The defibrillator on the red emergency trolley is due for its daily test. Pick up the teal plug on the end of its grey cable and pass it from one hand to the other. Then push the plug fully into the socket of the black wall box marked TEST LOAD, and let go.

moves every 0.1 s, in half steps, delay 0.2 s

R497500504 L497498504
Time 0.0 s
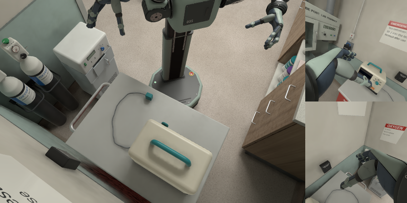C566 R464601359478574436405498531081t513490603i518589604m503590605r489590602e513596440 L589631378415528456458512590081t513510603i518411604m503411605r489410602e666634471

hold
Li501500500r500509501
Lm501500500r500536496
L498500501i502500500m502500500r502553473
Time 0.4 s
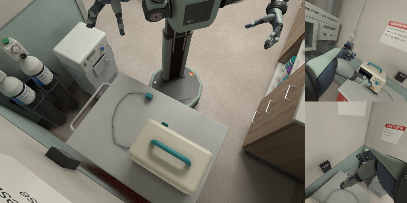C566 R464601359478574436405498531081t513490603i518589604m503590605r489590602e513596440 L589631379415528456458512590081t513510603i518411604m503411605r489412602e666634471

Lr502543457
Lr502519463
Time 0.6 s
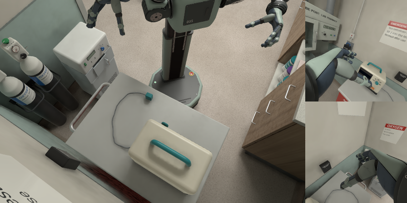C566 R464601359478574436405498531081t513490603i518589604m503590605r489590602e513596440 L589631378415528456458512590081t513510603i519411604m504411605r489448596e666634471

hold
Lr500501494
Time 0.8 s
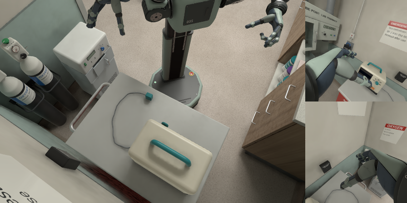C566 R464601359478574436405498530081t513490603i518589604m503590605r489590602e513596440 L589631378415528456458512590081t513510603i520411604m505411605r491467564e666634471

Lr500499496
hold
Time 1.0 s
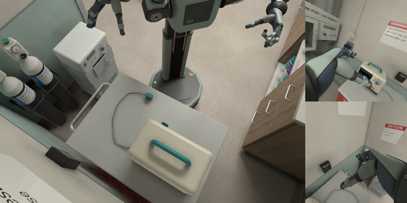C566 R464601359478574436405498530081t513490603i518589604m503590605r489590602e513596440 L589631378415528456458512590081t513511603i520411604m505411605r491467559e666634471

Ri501500500r500491501
Rm501500500r500464495
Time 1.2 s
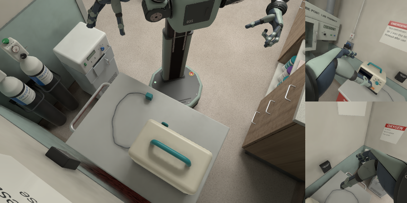C566 R464601359478574436405498530081t513490603i518589604m503590605r489590602e513596440 L589631378415528456458512590081t513511603i520411604m505411605r491466556e666634471

Ri502500500m502500500r502447472
Rr502458456
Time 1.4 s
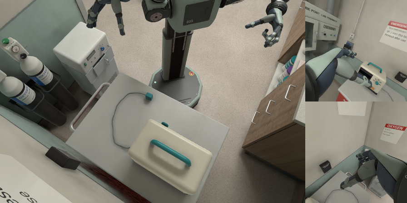C566 R464601359478574436405498530081t513490603i518589604m504590605r489575603e513596440 L589631378415528456458512590081t513511603i520411604m505411605r491466556e666634471

Rr502482465
Rr501497483
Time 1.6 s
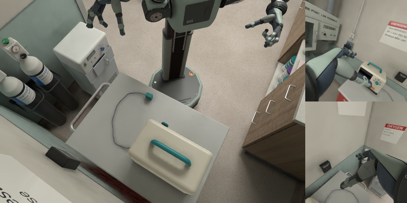C566 R464601359478574436405498530081t513490603i520589604m505590605r491536576e513596440 L589631378415528456458512590081t513511603i520411604m505411605r491466556e666634471

Rr500499494
Ri500499501r500500495 Li500501501
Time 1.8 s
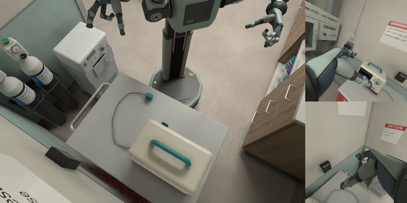C566 R464601359478574436405498530081t513489603i520589604m505590605r492534560e513596440 L589631378415528456458512590081t513511603i520411604m505411605r491466556e666634471

R504524489505502497500t500503501i500494501m500496500 L479520499500510496500t500496501i500506501m500504500
R513564467516506492500t500507501i500490501m500493500 L452552491500524491500t500493501i500510501m500507500
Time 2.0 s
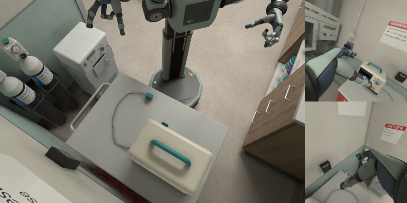C566 R464601359478574436405498530081t513489603i520589604m505590605r492533557e513596440 L589631378415528456458512590081t513511603i520411604m505411605r491466556e666634471

R519590451524510491500t500510501i500490500m500490500 L435576484499534489500t500491501i500510500m500510500
R522596448524510491500t500511500i500493499m500490500e531536428 L431584479499534487500t500490500i500507499m500510500
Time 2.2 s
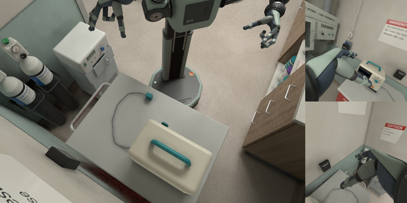C566 R466607356478577440405498532079t513493604i520582607m505586605r491534556e514598435 L584636378412531463466514593078t513507604i520418607m505414605r491466556e666635468

R524594456524508491500t500511500i500494499m500489500 L428582483499534487500t500489500i500506499m500511500
R521588468523506492500i500498500m500496500 L425578491499532489500t500489500m500511500
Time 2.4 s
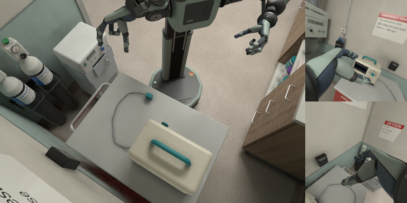C566 R469618350479583449407498536065t513500605i520576606m505579605r491534555e518602427 L577646375410535475479515597066t513501605i520424606m505421605r491466556e665637461

R520584473521504493500t501526497i499487499m500487498r500500498 L427578494501530488500t500494500i500504500m500505500
R521586475519502493500t500501500i500498500m500498500r500501500 L426578493501528488500t500495500i500505500m500504500
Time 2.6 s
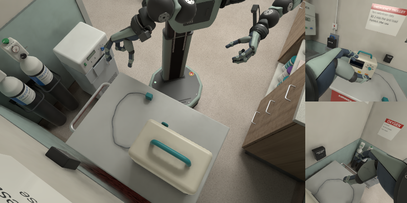C566 R471628346480588457408497538055t513506605i520573605m505574605r491534555e520606420 L569655374409539486492516598054t513494604i520427605m505428605r491466556e663638453

R523586474520502495500r500500501 L428580487502526490500t500487499i500508500m500506499r500500499
R524584476518500496500r500500501 L429582485502526490500t500499500i500501500m500502500e457530421
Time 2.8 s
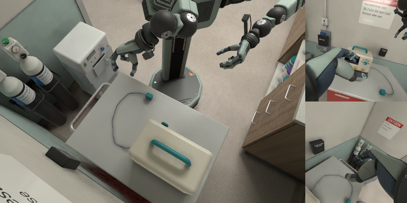C566 R474638343482592464408497539037t513518604i519567605m505568604r491534554e521610415 L561664373410543496503516599048t513491605i520430605m505430605r491466556e659639445

R526580479516498497500 L428580487503524492500t500495500i500503500m500503500
R525578486516498497500 L427578490503520492500t500504500i500499500m500499500
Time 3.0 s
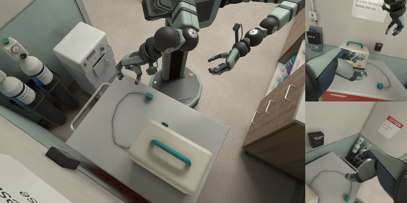C566 R477647340483594471408495539050t513508605i520571605m505571605r492534556e523614410 L553674372412547505514514598038t513485604i520434605m505434605r491466555e654642436

R527576492514496498500 L426578493503518492500t500503500m500499500
R527572496513496500500 L426580493503518492500
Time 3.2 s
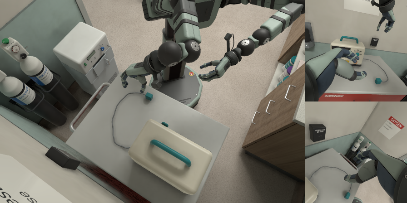C566 R480656338484596477408494538052t513507605i520571605m505572605r492534556e524618406 L545682370414549513522513597039t513485604i520434605m505434605r491466555e648645429

R526570499512494501500 L427580490504516494500
R529570502511492504500 L427580490505514496500
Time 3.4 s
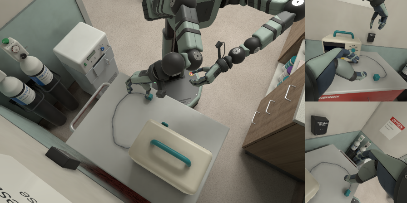C566 R483664337484597482407492536052t513507605i520571605m505572605r492534556e525621404 L537691369417551520529511595043t513488604i520433605m505433605r491466555e641649422

R529568506509492505500 L427578490505512496500
R531564510508490507500 L428578492505510496500
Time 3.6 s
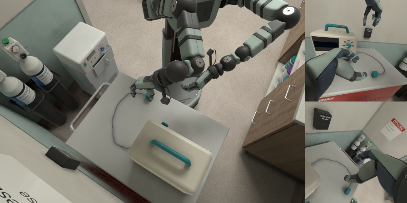C566 R486672337484598486406489533052t513507605i520571605m505572605r492534556e526623403 L529701368419552526535508593043t513488604i520433605m505433605r491466555e633654416

R530560517508488507500 L426578493505508497500
R531558523507488510500 L426578493506506499500
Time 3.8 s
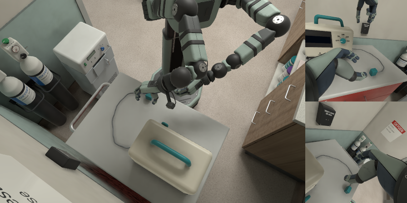C566 R490680338482598488405486529052t513507605i520571605m505572605r492534556e527624402 L521709367421553530539506592043t513488604i520433605m505433605r491466555e624659411

R530552526503488512500 L429574494506502499500
R530548526501488513500 L436568495506500499500
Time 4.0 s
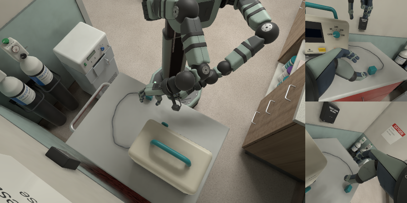C566 R493686340479597490405481524052t513507605i520571605m505572605r492534556e528625403 L513718366422553534541503591043t513488604i520433605m505433605r491466555e615666409

R523532520502490508500 L455548499504500500500
L481520502
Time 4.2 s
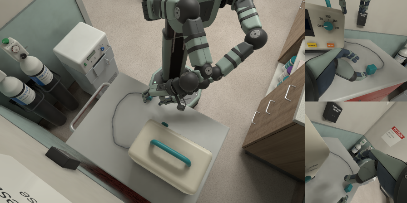C566 R496692342474596489405477519052t513507605i520571605m505572605r492534556e529625403 L505726365422552535542501591043t513489604i520433605m505433605r491466555e607673408

R503500505
hold
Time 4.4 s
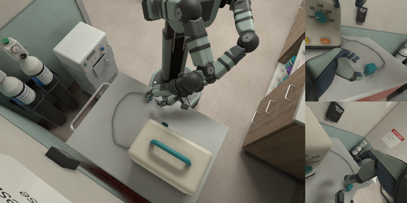C566 R497694343473596489405475517052t513507605i520571605m505572605r492534556e530625404 L502729365422551536542500591043t513489604i520433605m505433605r491466555e603675408

hold
hold
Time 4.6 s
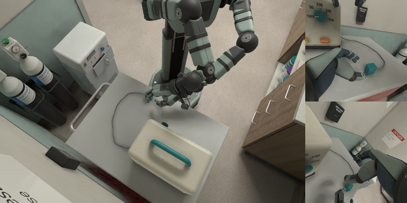C566 R497694343474596489405475517052t513507605i520571605m505572605r492534556e530625404 L503729365422552536542500591043t513489604i520433605m505433605r491466555e604675408

hold
R499496507 L504496503
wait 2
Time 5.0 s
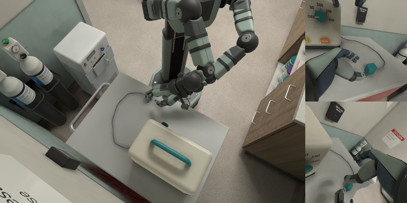C566 R497694343474596489405476517052t513507605i520571605m505572605r492534556e530625404 L503729365422552536542500591043t513489604i520433605m505433605r491466555e604675408

hold
L497502504
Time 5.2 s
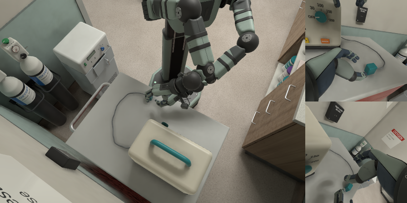C566 R497693344474596489405476517052t513507605i520571605m505572605r492534556e530625404 L503728365422552536542500591043t513489604i520433605m505433605r491466555e604675408

L478516510501502502500
L457532518501504502500
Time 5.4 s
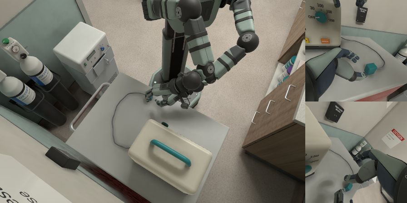C566 R497693344474596489405476517052t513507605i520571605m505572605r492534556e530625404 L503728365422552536542500591043t513489604i520433605m505433605r491466555e604675408

L454534519501504502500
L459526517
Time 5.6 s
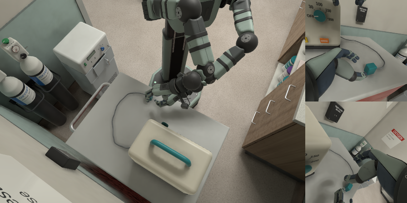C566 R497693344474596489405476517052t513507605i520571605m505572605r492534556e530625404 L500731366422551537543500590043t513489604i520433605m505433605r491466555e599679408

L469520514
L477516513
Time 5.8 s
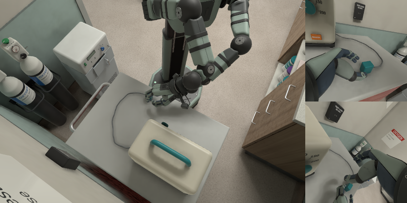C566 R497693344474596489405476517052t513507605i520571605m505572605r492534556e530625404 L495735368422550538544500590043t513489604i520433605m505433605r491466555e595682409

L489508510
hold
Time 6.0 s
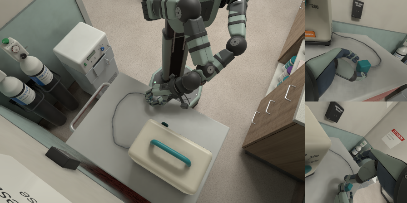C566 R497693344474596489404476517052t513507605i520571605m505572605r492534556e530625404 L491737369422550538544500590043t513489604i520433605m505433605r491466555e592684410

hold
hold
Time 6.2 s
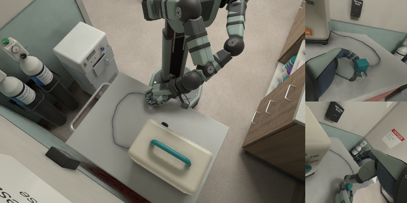C566 R497693344474596489405476517052t513507605i520571605m505572605r492534556e530625404 L490738370422550538544500590043t513489604i520433605m505433605r491466555e592684410

Lt500496500i500503500m500503500
Lt500493500i500507500m500507500
Lt500490500i500510500m500510500
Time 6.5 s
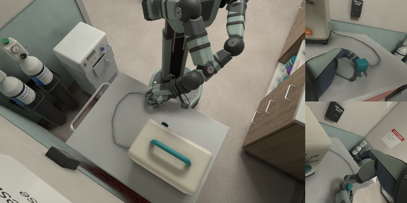C566 R497693343474596489405476517052t513507605i520571605m505572605r492534556e530625404 L490738370422550538544500590042t513488604i520433605m505433605r491466555e592684410

Lt500489500i500511500m500511500
Lt500497500i500502500m500501500
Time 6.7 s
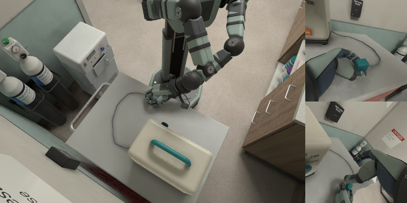C566 R497693344474596489405476517052t513507605i520571605m505572605r492534556e530625404 L490738370422550538544500590031t513482604i520439605m505439605r491466555e592684410

Lt501488497i499505498m500505498r500500499
Lt502478492i499510497m500509496r500500497
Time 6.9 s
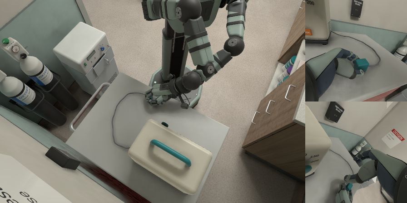C566 R497693344474596489405476517052t513507605i520571605m505572605r492534556e530625404 L490738370422550538544500590024t513479605i520443606m505443605r491466555e592684410

Lt503474490i499513496m499513495
R503504505498500501500 L504486498t502476491r500500498e504502498
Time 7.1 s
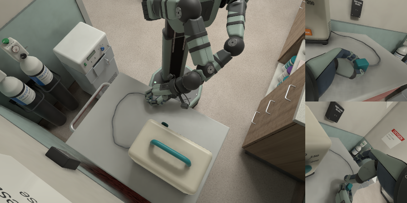C566 R497693344474596489405476517052t513507605i520571605m505572605r492534556e530625404 L490738370422550538544500590021t513477604i520443605m505443605r491466554e592684410

R506514508 L506464489499498503500t502476491i498515496m499514495r500500498
R508522512497500499500 L512452474497492508500r500500498
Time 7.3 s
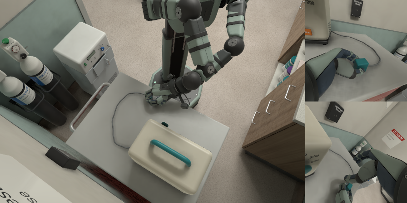C566 R497694344473596489405476517052t513507605i520571605m505572605r492534556e530625404 L490737369422550538544500590020t513476604i520443605m505443605r491466552e592684410

R509524514496500500500 L518454458492482517500t503475490r500500498
R509524514 L524460443490476522500
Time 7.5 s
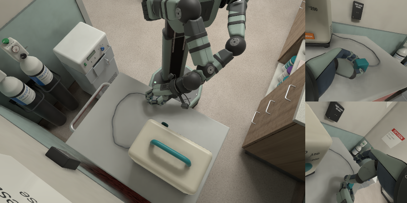C566 R498696344474596488404476517052t513507605i520571605m505572605r492534556e529625404 L491732366420549535541502591020t513477604i520444605m505444605r491466551e594682409

R510526513496500500500 L527464435489476525500r500499498
R510526511 L527466430489476525500
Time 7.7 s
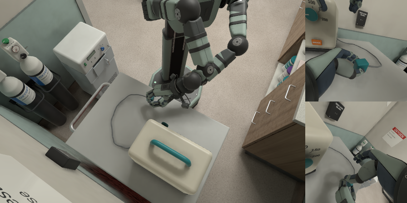C566 R499699346473596487405476517052t513507605i520571605m505572605r492534556e529625403 L494727360414543526533508594020t513477604i519444605m505444605r491466550e597683409

R508524512497498499500 L524468434490474522500
R505518511497498499500 L518474454492480517500r500499498
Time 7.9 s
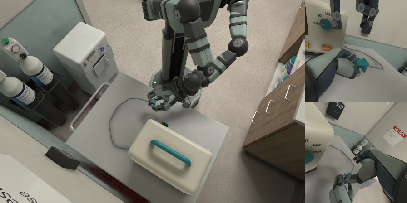C566 R500702346474595485404476518052t513507605i520571605m505572605r492534556e529626403 L497723351408536517523515596020t513476604i519444605m505444605r491465549e597687410

R502508508 L509486482495492509500
hold
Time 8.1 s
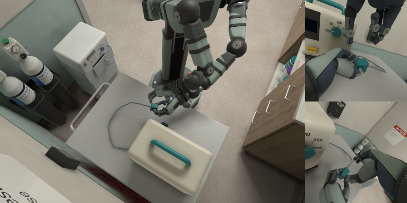C566 R500705347474595484404477517052t513507605i520571605m505572605r492534556e528626402 L499720345405530508514519597020t513476604i519444605m505444605r491465548e596689411

R502498504
hold
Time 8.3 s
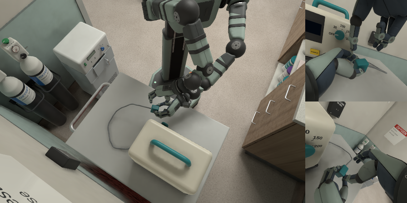C566 R500705347474595484404477517052t513507605i520571605m505572605r492534556e528626402 L499720344404529507513520597020t513476604i519444605m505444605r491464547e596689411

L501498502500498500500
R499502503
R492522497500502496500
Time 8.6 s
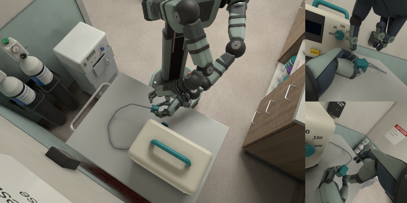C566 R500705347474595484404477517052t513507605i520571605m505572605r492534556e528626402 L499720344404529507513519597020t513476604i519444605m505444605r491464547e596689411

R484544494502502490500
R483546492500502491500
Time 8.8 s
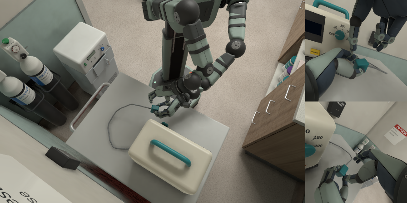C566 R500707347475596484404478518052t513507605i520571605m505572605r492534556e527627401 L499720344404529507513519597020t513476604i519444605m505444605r491464547e596689411

R489540494
R493530499
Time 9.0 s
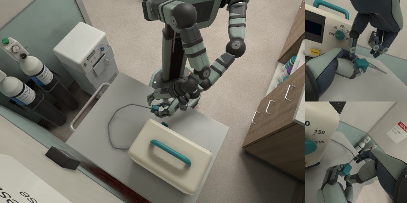C566 R498713346479597485403482518052t513507605i520571605m505572605r492534556e524629398 L499720344404529507513519597020t513476604i519444605m505444605r491464547e596689411

R496524500500500500500
R498512501
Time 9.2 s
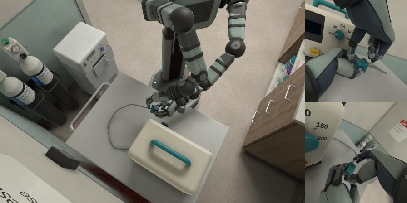C566 R497716345479597485403482518052t513507605i520571605m505572605r492534556e524631396 L498720344404529507513519597020t513476604i519444605m505444605r491464547e596689411

hold
L502498504
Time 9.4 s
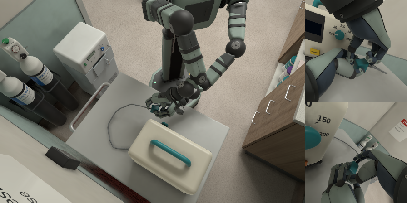C566 R496718345479597485403482519052t513507605i520571605m505572605r492534556e523632396 L499720344404529507513519597020t513476604i519444605m505444605r491464547e596689411

hold
hold
hold
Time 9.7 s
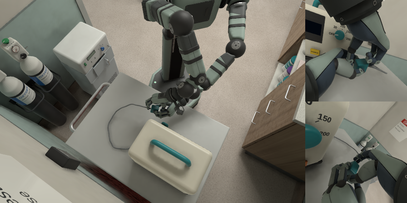C566 R496718345479597485403482518052t513507605i520571605m505572605r492534556e523632396 L499720344404529507513519597020t513476604i519444605m505444605r491464547e596689411

hold
R504498503
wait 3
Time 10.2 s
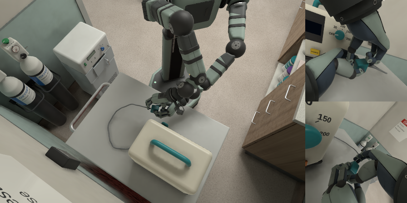C566 R497718345479597485403482518052t513507605i520571605m505572605r492534556e524633396 L499720344404529507513519597020t513476604i519444605m505444605r491464547e596689411

Rt500504500i500497500m500496500 Lt502475490i499514495
Rt500507500i500493500m500493500
Rt500510500i500490500m500490500
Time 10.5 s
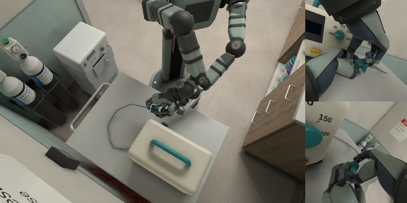C566 R497718345479597485403482518051t513508605i520571605m505571605r492534556e524633396 L499720344404529507513519597020t513476604i520444605m505444605r491464547e596689411

Rt500511500i500489500m500490500
Rt500503500i500499500m500498500
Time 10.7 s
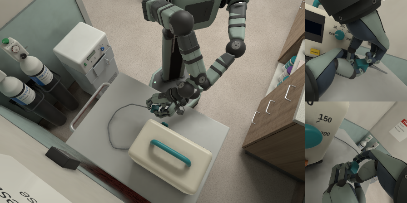C566 R497718345479597485403482518039t513513605i520565605m505565605r492534556e524633396 L499720344404529507513519597020t512477604i520444605m505444605r491464547e596689411

R502498504t501509498i500496499m500496498r500500498
Rt502520494i499491497m500492496
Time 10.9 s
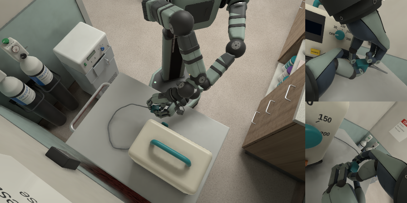C566 R497718345479597485403482518034t513516605i520563606m505563606r492534555e524633396 L499720344404529507513519597020t512477604i520444605m505444605r491464547e596689411

Rt502525492i499487497m500488496r500500497
hold
Rt502525492i499484497m499485496r500500498
Rr500500498
